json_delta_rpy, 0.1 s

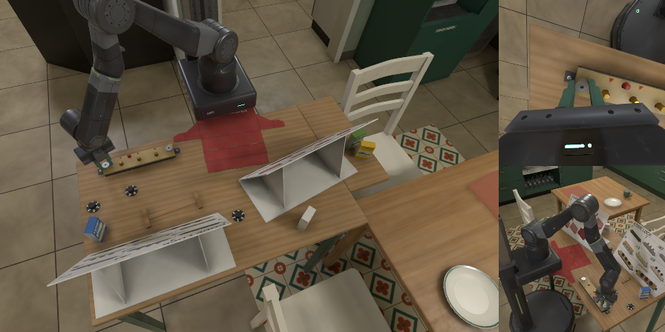R 246 -492 835, -1 0 -100, -35 94 0, 25. Base. Camera 967 -253 1770, -49 23 -84, 36 93 4

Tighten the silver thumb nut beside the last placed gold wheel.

{"arm": {"grip": 0.32}}
